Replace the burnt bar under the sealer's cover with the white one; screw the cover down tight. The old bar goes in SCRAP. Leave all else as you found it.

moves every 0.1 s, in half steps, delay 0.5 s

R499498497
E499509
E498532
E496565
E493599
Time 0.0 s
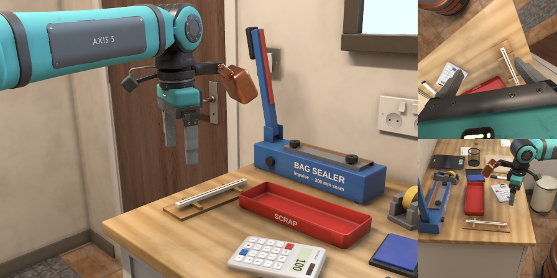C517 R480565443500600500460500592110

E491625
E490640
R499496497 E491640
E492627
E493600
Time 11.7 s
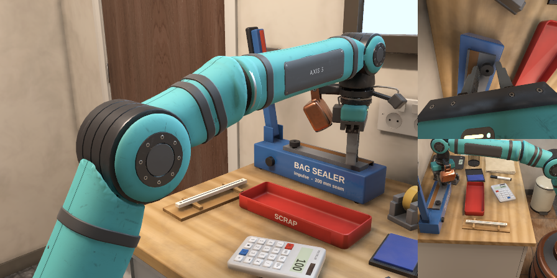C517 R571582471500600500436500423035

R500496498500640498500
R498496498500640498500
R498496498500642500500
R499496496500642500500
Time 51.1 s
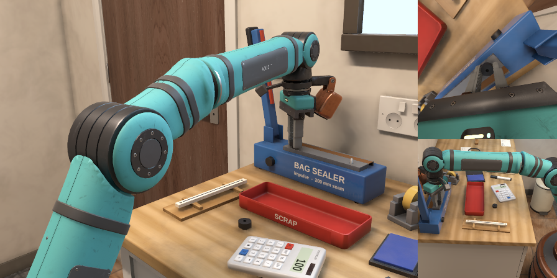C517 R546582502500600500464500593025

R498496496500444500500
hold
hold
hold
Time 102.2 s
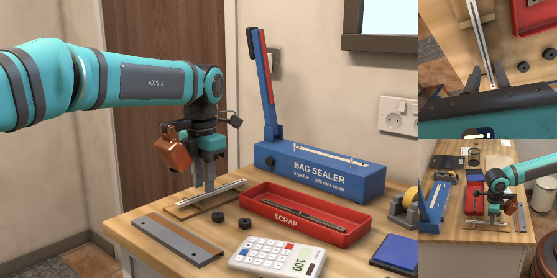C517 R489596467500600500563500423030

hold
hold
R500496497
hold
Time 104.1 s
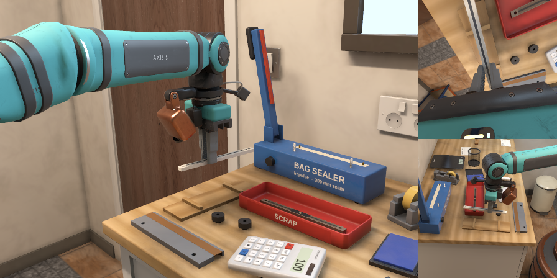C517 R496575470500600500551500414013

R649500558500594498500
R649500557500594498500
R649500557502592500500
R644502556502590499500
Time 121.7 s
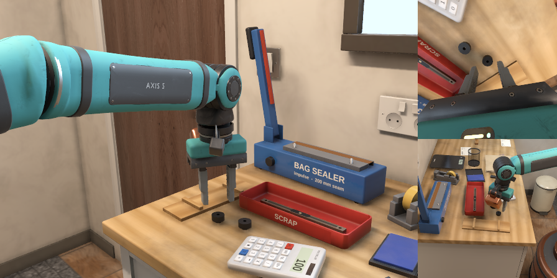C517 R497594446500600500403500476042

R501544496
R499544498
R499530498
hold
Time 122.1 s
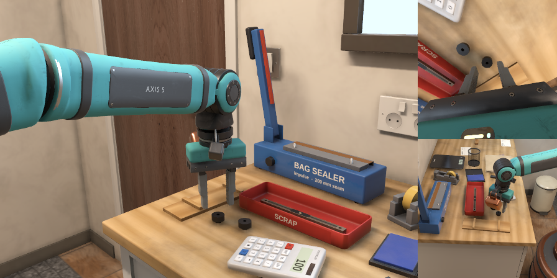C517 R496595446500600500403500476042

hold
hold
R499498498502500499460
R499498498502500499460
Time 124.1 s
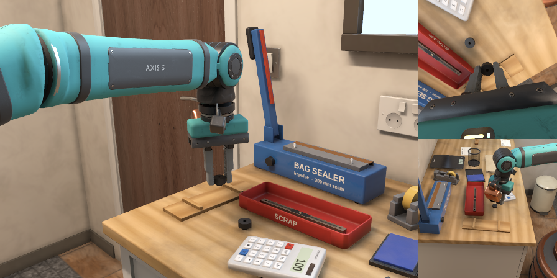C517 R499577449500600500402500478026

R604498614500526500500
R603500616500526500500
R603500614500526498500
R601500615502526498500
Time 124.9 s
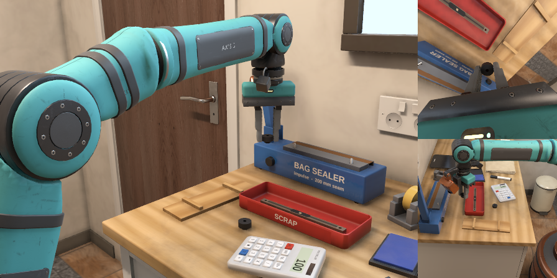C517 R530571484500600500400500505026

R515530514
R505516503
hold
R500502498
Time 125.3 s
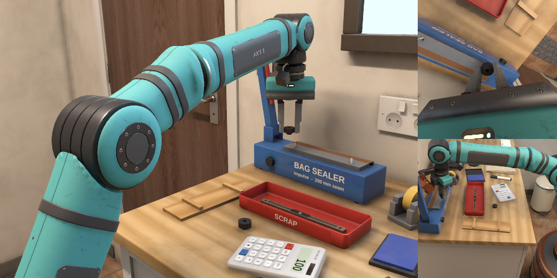C517 R544573500500600500401500517026

hold
hold
hold
R500498498
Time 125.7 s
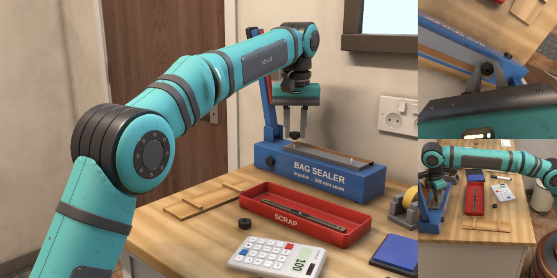C517 R546577502500600500402500519026

R498500498
R498504498
R497508496
R499508496
R499510496
R500508498
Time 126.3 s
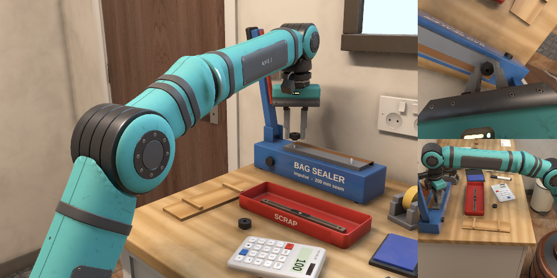C517 R546577502500600500402500519026

R500510498
R500508498
R497508496
R497504496
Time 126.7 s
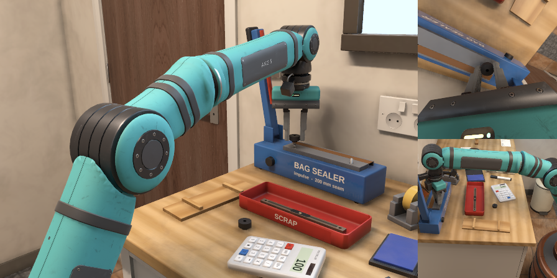C517 R546579502500600500402500519026

R500496498
hold
hold
hold
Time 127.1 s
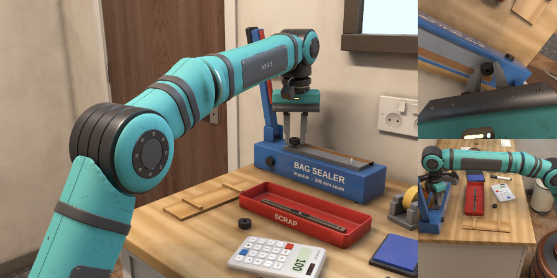C517 R546581502500600500402500519026

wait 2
R500498498502542500500
R500498498502584500500
R500498498500620500500
R499498498500632500500
R499498498500636500500
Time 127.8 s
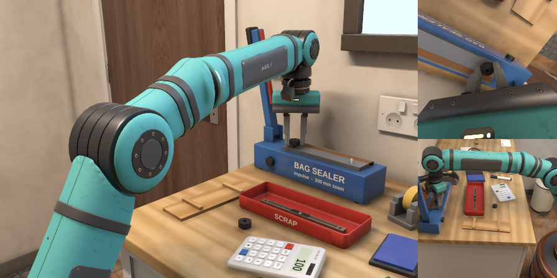C517 R546581502500600500402500519026

R500498497500638500500
R500498497500638500500
R499498497500638500500
R499498498500638500500
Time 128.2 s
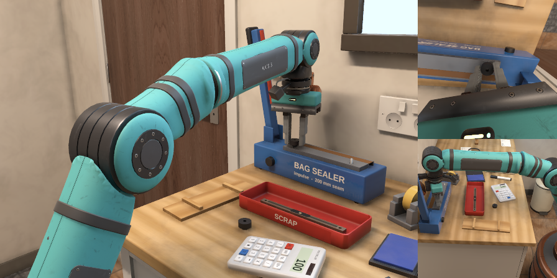C517 R546581502500600500424500565026

R498498498500638500500
R498496496500638500500
R497496497500638500500
R498496496500638500500
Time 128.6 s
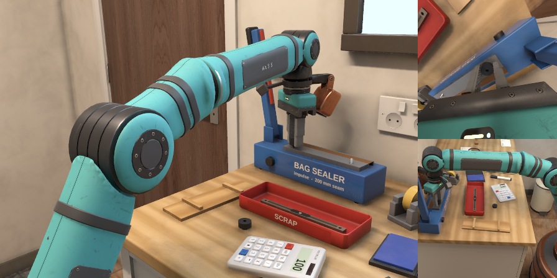C517 R546581502500600500490500599026

R498494497500638500500
R499494499500638500500
R498492499500638500500
R498492499500638500500
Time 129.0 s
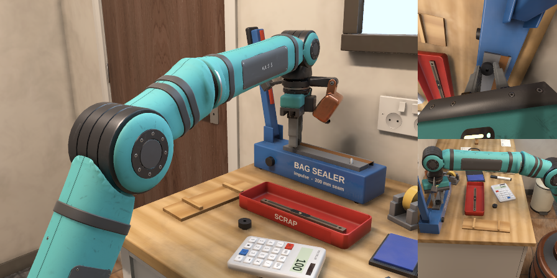C517 R546581502500600500561500579026

R498490498500632500500
R498490498502596500500
R500490498502556500500
R499490498
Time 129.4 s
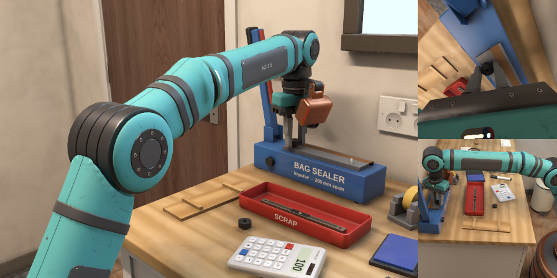C517 R546581502500600500600500507026

hold
hold
hold
R498496496500500500500
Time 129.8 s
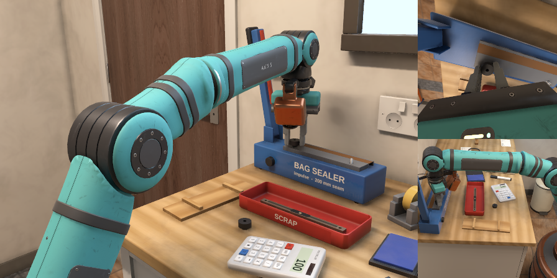C517 R546581502500600500591500459026

hold
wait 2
R499494498502456499510
R499492498502412499509
R499494498500374500500
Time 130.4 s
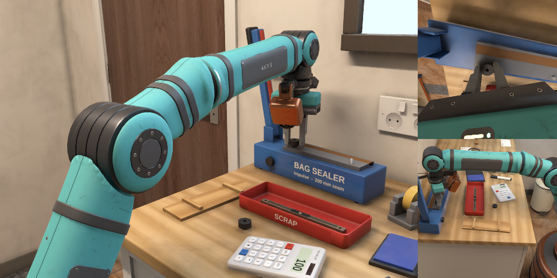C517 R546581502500600500590500456026

R500496500500360500500
R500500500500354500500
R500500498500352500500
R499500498501350498500
R499498497501350498500
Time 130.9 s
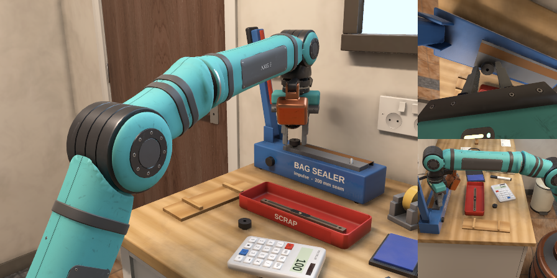C517 R546581502500600500600500500035

R497498497501350498500
R498496497500350500500
R498496496500350500500
R500496498500350500500
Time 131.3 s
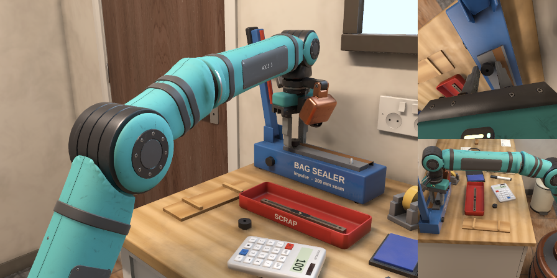C517 R546581502500600500576500565035

R500498498500352500500
R498498498500352500500
R499496497501352498500
R499496497501360498465
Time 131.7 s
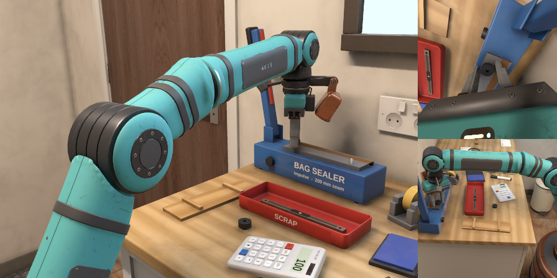C517 R546581502500600500505500600035

R499496496501432499500
R499498496501520502500
R498498496501594502500
R498498497501632502500
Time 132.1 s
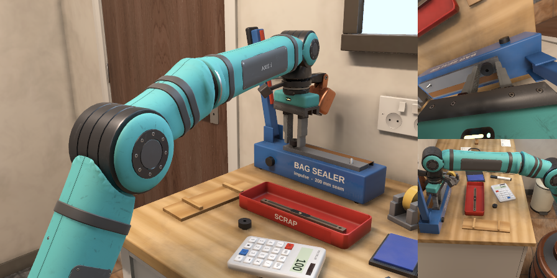C517 R546581502500600500431500572035

R499498498500646500500
R498498499500650500500
R499498497500650500500
R499498498502648501500
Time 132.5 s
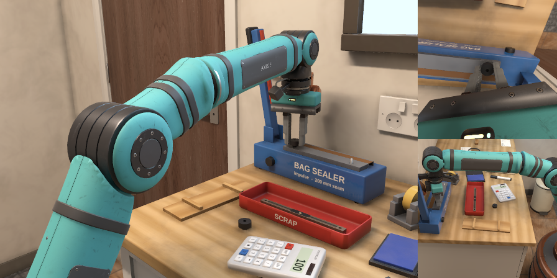C517 R546581502500600500428500569026

R498498498502648500500
R498498498500650500500
R499498498500650500500
R499498498502650499500
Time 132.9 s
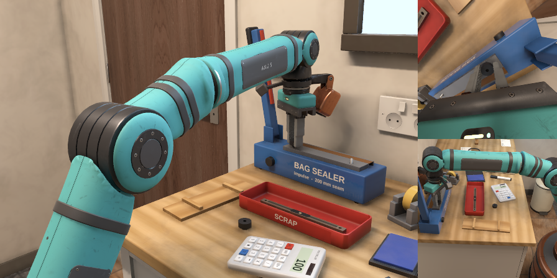C517 R546581502500600500491500600026

R499498498502650499500
R498498499502650501500
R498498499502650501500
R499498498502644500500
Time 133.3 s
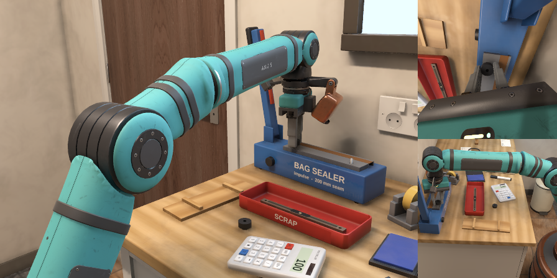C517 R546581502500600500566500575026

R500498498500608500500
R500498498500564500500
hold
hold
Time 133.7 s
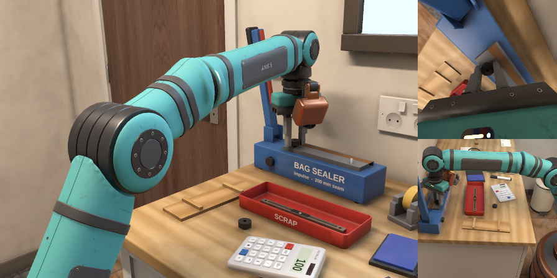C517 R546581502500600500600500503026

hold
hold
R499496498502454499510
R499496498502408499500
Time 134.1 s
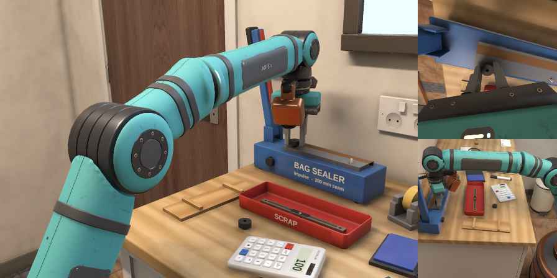C517 R546581502500600500590500457026

R499496498501370497500
R499496496499356498500
R498496496500352498500
R498496498500352500500
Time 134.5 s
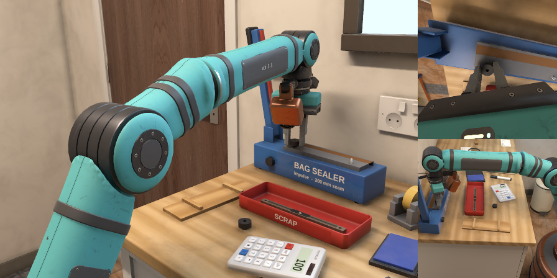C517 R546581502500600500594500466036

R499496497500352500500
R499496497500350500500
R500498497501350499500
R499498498502350499500
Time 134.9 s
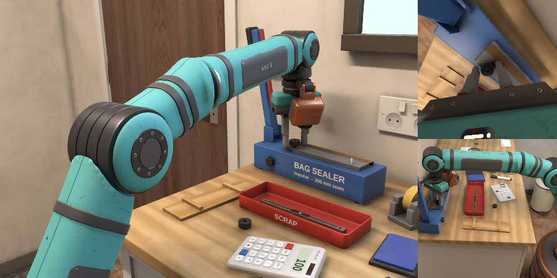C517 R546581502500600500591500541036

R498496496502350499500
R499496496500352500500
R498496496500352500500
R498496498500352500500
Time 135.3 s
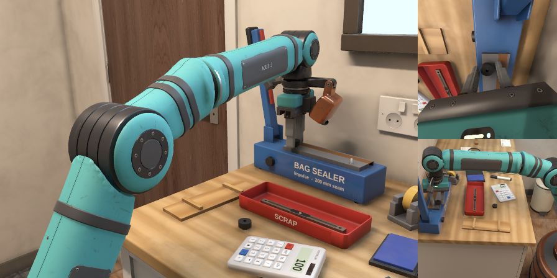C517 R546581502500600500542500591036

R499496497500350500500
R499496497500364500464
R500498497501440499500
R499498498502530499500
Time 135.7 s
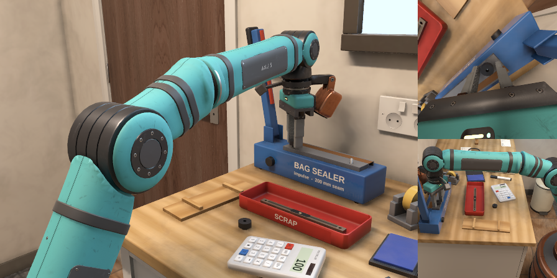C517 R546581502500600500463500593036

R499498498502600499500
R499498498500634500500
R499498498500644500500
R500498497500648500500
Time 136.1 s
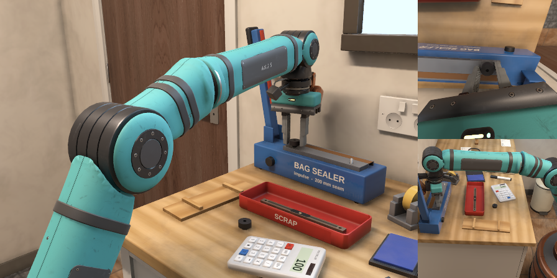C517 R546581502500600500411500546025

R499498497500650500500
R499498498500650500500
R498498498500650500500
R500498498502650500500
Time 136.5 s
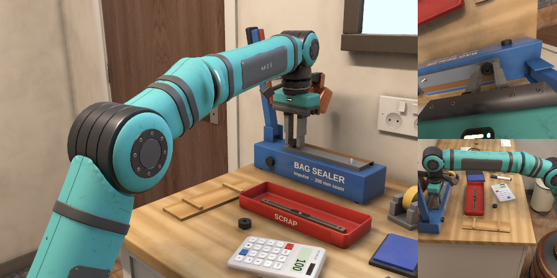C517 R546581502500600500463500593025

R499498498502650499500
R499498498500650500500
R499498499500648500500
R500498497500648500500
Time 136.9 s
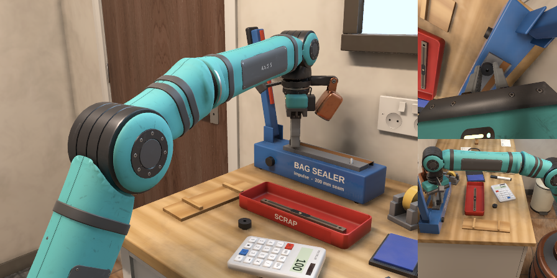C517 R546581502500600500533500594025

R499498497502650501500
R498498498502642500500
R500498498502604500500
R500498498500560500500
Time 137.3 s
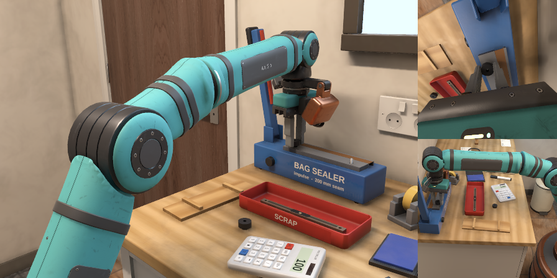C517 R546581502500600500591500541025

hold
hold
hold
hold
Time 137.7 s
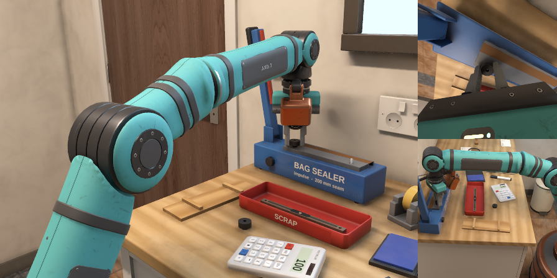C517 R546581502500600500594500467025

R499498498502454499510
R499498498502408499500
R498496496500372500500
R499494496499358498500
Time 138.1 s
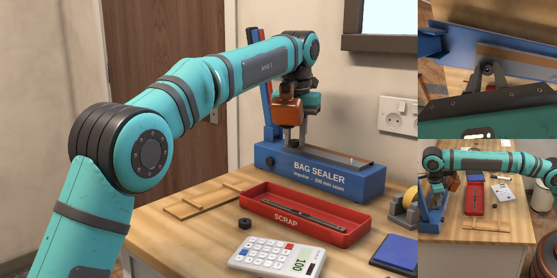C517 R546581502500600500590500456025

R498494496500352498500
R498496498500350498500
R499496497500350500500
R499498497500350500500
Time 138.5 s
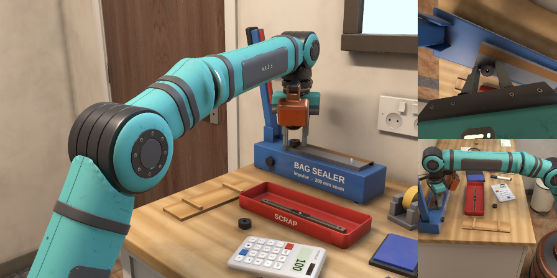C517 R546582502500600500600500492035

R500498497500350500500
R498498497502350499500
R498496496502352499500
R497496497500352500500
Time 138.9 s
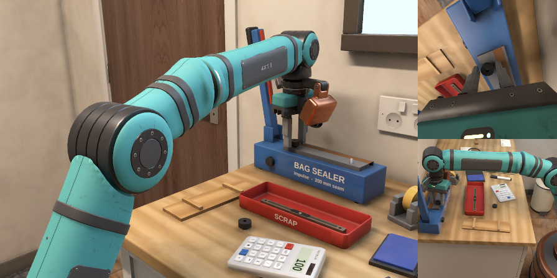C517 R546581502500600500568500574035

R500496498500352500500
R498496498500350500500
R499496497500350500500
R499496497500364500465
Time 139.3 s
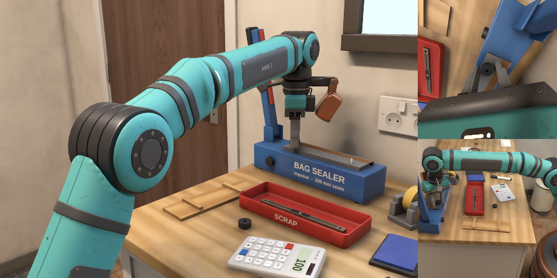C517 R546582502500600500492500600035

R500496497501442499500
R499498498502530499500
R499498498502600499500
R499498498500632500500
